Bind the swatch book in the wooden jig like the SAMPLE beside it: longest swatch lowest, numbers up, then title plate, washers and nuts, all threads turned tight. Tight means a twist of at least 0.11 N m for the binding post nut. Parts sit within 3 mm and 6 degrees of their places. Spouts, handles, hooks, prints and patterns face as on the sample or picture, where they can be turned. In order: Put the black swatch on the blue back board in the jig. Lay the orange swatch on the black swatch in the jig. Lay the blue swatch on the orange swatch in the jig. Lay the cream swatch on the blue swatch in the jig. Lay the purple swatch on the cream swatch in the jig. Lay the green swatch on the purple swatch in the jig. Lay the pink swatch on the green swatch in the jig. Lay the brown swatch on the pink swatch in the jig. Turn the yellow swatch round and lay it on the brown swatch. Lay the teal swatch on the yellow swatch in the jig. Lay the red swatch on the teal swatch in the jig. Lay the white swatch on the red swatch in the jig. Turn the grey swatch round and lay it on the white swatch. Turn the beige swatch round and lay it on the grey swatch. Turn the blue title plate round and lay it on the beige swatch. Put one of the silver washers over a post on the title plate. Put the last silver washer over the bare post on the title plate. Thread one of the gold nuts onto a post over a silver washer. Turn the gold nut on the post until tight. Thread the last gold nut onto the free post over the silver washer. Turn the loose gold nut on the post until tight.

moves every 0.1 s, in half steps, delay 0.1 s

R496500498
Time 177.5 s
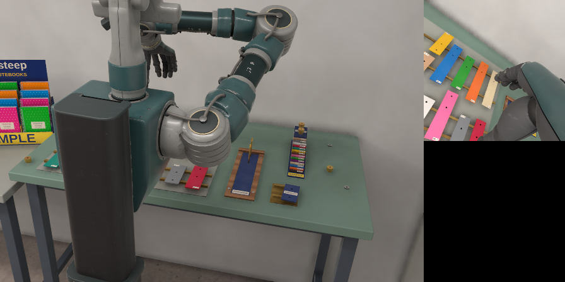C529 R463613544499600500527500596096t515488623i521606624m504606625r487607622l472604602e540568516

hold
Ri501500500r500489501l500498501
Ri502500500m501500500r500458494l502476507
Ri502500500m502500500r502437467l506446496
Rm502500500r503451448l507440468
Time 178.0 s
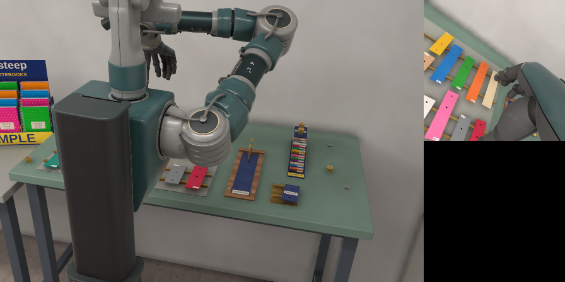C529 R463613544499600500527501596096t515488623i523605624m505606625r488560612l474575609e540568516

Rr502479458l505463455
Rl501490466
hold
Rr500500498l500502495
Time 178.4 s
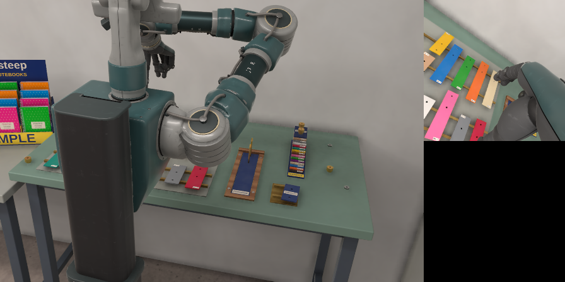C529 R463613544499600500527501596096t515488623i523606624m506606625r490539570l478538563e540568516

Rr500500498l500501497 B500503502
Rr500500498l501500498 B501511506
Rr500500498 B503523511
B505534516
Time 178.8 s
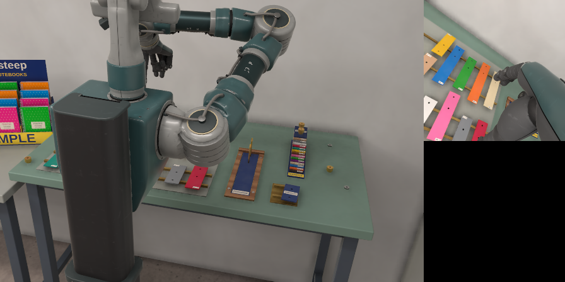C529 R458613545499600500526500597096t515488623i523606624m506606625r490539568l479539560e534568519

B505544521
Rr500501499 B506551526
B506557528
B506560530
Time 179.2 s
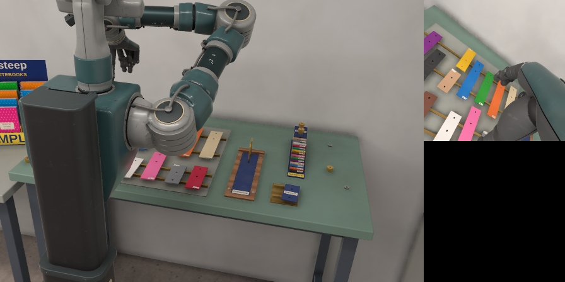C529 R426613554499600500517501598096t515488623i523606624m506606625r490540567l479539560e508568533

B506562531
B507562531
B506559529
B506554527
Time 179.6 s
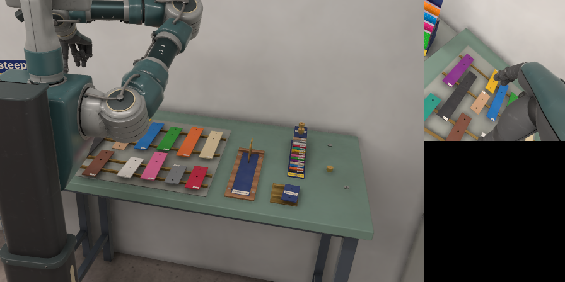C529 R391613561499600499508501600096t515488623i523606624m506606625r490540567l479539560e476568547

B505548524
B505540520
B503530515
B502520510
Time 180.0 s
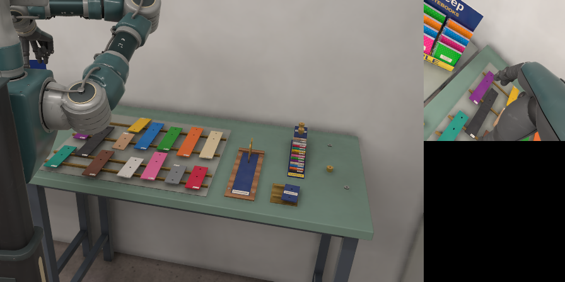C529 R370613563500600499503501600096t515488623i523606624m506606625r490540567l479539560e452568554

B501509504
hold
hold
R507510505500508500500t500504501i500493501m500496500e502490494 B500501500
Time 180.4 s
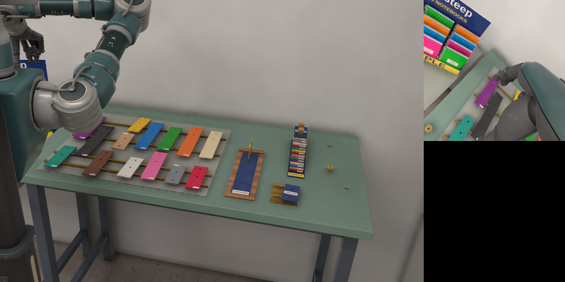C529 R369613563499600500502500600096t515488623i523606624m506606625r490540567l479539560e450568555

R508522512500516500500t500510501i500487501m500490500e504478486
R515536520500528500500t500511501i500486500m500488500e504470480
R529550530500538500500t500513500i501489500m500488500e500484489
R542560540500548500500t500512500i501488500m500488500e498508506
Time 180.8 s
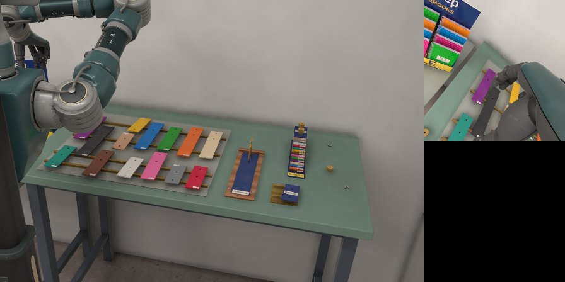C529 R372621567499600499522501598076t515501624i523589625m506593625r490540567l479539560e450563552

R545570543500554500500t500512500i500494500m500488500e490510509
R544574545501558498500t500506500i500495500m500489500e484504506
R544572545501558498500t500504500i500496500m500495500e486518513
R544572545501556498500t500504500m500497500
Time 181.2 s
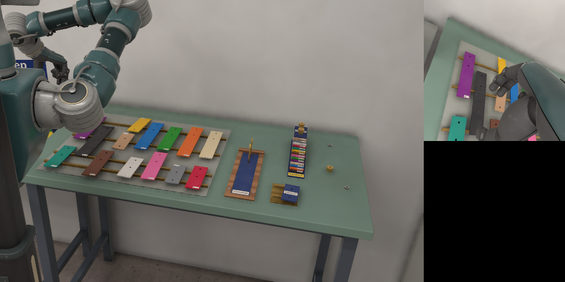C529 R382637578499600499560501580054t515511624i524581625m506580625r490540567l479539560e447566555

R546574544501556498500
R545574543501558498500t500505500i500497500m500496500r500500499l500500499e489532519
R544572545502558501500t500501500i500499500m500499500e483522514
R542572544502556501500e486534518
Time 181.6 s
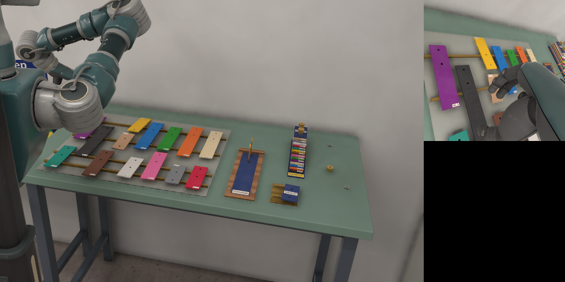C529 R393653588499600500588501547047t515516624i524578625m506577625r490540566l479539559e445573559

R545572543500556500500i500501500
R546574546500556500500l500500501
R544572545501556498500
R540564539501550498500e497566518
